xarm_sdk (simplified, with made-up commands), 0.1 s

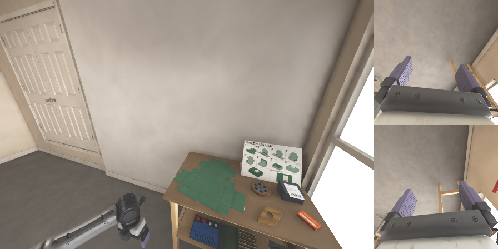R 496 -152 142, 0 0 -100, 0 -100 0, 94. L 488 346 157, 0 0 -100, 0 -100 0, 94. Base. Head 19 20. Camera 247 30 786, 89 31 -35, 33 -95 0
right.set_servo_cartesian([496.3, -152.1, 141.8, 180.0, 0.1, 0.0])
right.set_gripper_position(850)
left.set_servo_cartesian([487.7, 346.3, 157.0, 180.0, 0.1, 0.0])
left.set_gripper_position(850)
base.move(0.0, 0.0, 0.0)
head.move(19.0, 20.2)

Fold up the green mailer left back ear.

right.set_servo_cartesian([499.3, -152.0, 143.0, 180.0, 0.0, 0.0])
left.set_servo_cartesian([490.6, 346.5, 158.2, 180.0, 0.0, 0.0])
base.move(26.4, 0.0, 0.6)
